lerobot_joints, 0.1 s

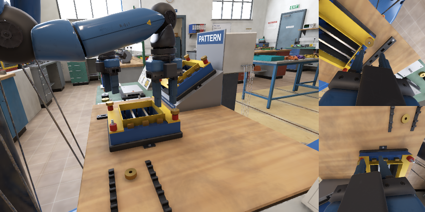R joints -25 12 91 0 -103 95, 472 -36 152, 1 0 -100, -94 -34 -1, 40. L joints -11 -25 127 1 -102 -128, 276 177 146, 0 -1 -100, -66 75 -1, 46. Torso joints 842. Base. Camera 410 -526 313, 8 94 -34, 99 -10 -4
{"right_j1.pos": -24.7, "right_j2.pos": 11.9, "right_j3.pos": 91.3, "right_j4.pos": -0.1, "right_j5.pos": -102.8, "right_j6.pos": 94.6, "right_grip.pos": 43, "left_j1.pos": -10.6, "left_j2.pos": -24.8, "left_j3.pos": 126.7, "left_j4.pos": 0.7, "left_j5.pos": -101.8, "left_j6.pos": -128.2, "left_grip.pos": 49, "t1.pos": 841.6, "forward.pos": 0.0, "left.pos": 0.0, "turn_left.pos": 0.0}

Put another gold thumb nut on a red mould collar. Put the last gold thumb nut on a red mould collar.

{"right_j1.pos": -21.4, "right_j2.pos": 4.9, "right_j3.pos": 100.3, "right_j4.pos": -0.2, "right_j5.pos": -105.1, "right_j6.pos": 67.3, "right_grip.pos": 43, "left_j1.pos": -5.5, "left_j2.pos": -24.0, "left_j3.pos": 126.7, "left_j4.pos": 0.5, "left_j5.pos": -102.9, "left_j6.pos": -107.4, "left_grip.pos": 49, "t1.pos": 841.6, "forward.pos": 0.0, "left.pos": 0.0, "turn_left.pos": 0.0}
